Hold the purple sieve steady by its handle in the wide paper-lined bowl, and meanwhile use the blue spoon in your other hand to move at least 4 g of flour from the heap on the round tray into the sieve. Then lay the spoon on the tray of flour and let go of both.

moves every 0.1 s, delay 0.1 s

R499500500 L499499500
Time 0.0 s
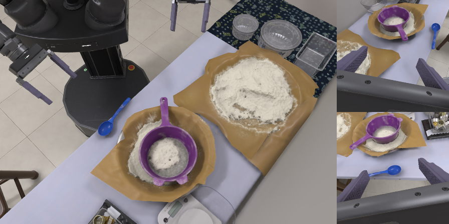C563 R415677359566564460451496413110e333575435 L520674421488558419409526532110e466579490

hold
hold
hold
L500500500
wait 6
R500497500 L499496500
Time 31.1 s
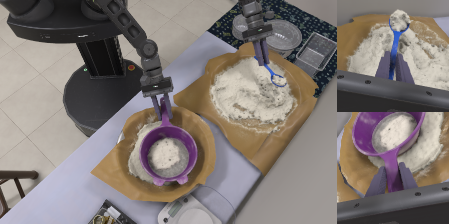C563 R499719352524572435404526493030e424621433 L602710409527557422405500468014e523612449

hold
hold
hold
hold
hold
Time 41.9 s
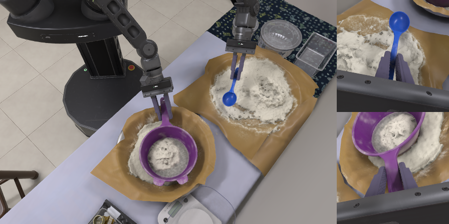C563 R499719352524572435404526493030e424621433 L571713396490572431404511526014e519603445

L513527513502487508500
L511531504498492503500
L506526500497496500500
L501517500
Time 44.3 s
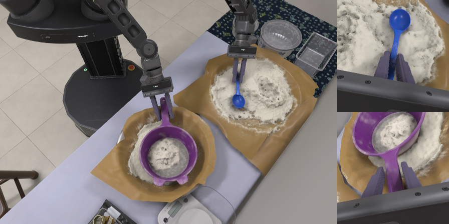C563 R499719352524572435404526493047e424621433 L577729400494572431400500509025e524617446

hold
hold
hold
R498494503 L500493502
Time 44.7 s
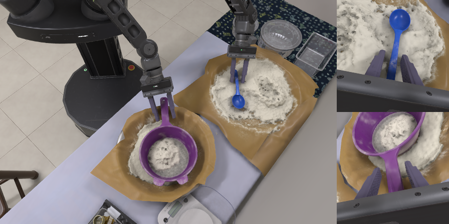C563 R499719352524572435404526492054e424621433 L577729400494572431400500509036e524617446

R497488507500500499521 L500486504500500500534
R495478513 L499477508
R493470517500500500500 L499469511
R493465518 L500462512
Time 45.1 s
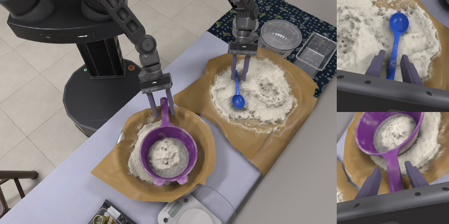C563 R498712356525572435404527492054e423611438 L577722403494572431400500509036e522609448

R493464517 L500461512
R494469514 L500467510
R495477511e494483508 L500476508
R497487506e497492505 L499486504
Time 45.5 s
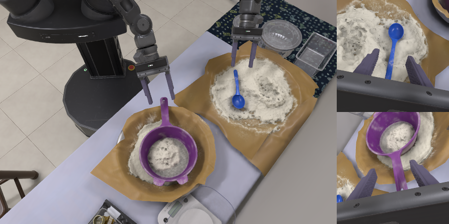C563 R495698362525572435404526492075e419599443 L578707407494572431400500509069e518600450

Re500499501 L499494502
hold
hold
hold
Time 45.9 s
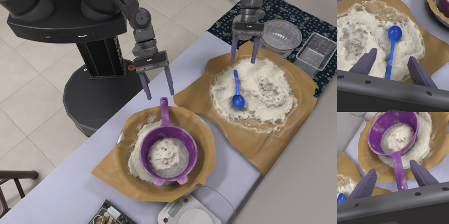C563 R495696363525572435404526492075e419599444 L578705408494572431400500509070e518599450

hold
hold
hold
hold
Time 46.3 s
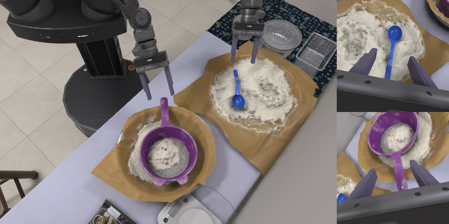C563 R495696363525572435404526492075e419599444 L578705408494572431400500509070e518599450

hold
hold
hold
hold
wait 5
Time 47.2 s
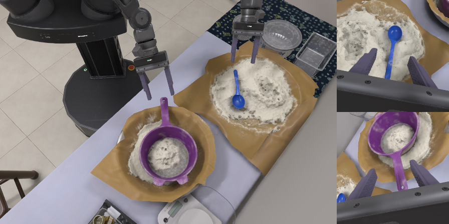C563 R495696363525572435404526492075e419599444 L578705408494572431400500509070e518599450

hold
hold
hold
hold
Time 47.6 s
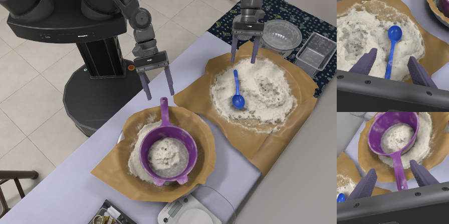C563 R495696363525572435404526492075e419599444 L578705408494572431400500509070e518599450

hold
hold
hold
hold
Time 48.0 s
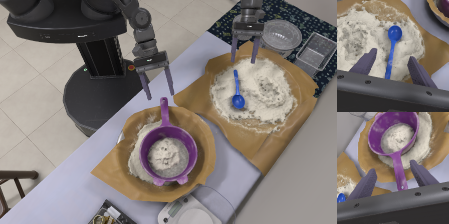C563 R495696363525572435404526492075e419599444 L578705408494572431400500509070e518599450

done
